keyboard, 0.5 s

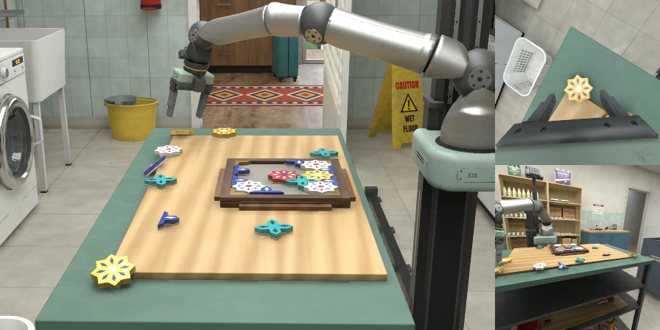R -177 453 1868, -25 97 5, 80 18 57, 86. Camera 529, 0 31 95, 100 1 0

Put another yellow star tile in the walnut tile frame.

> a6 f19 w12 e1 j1
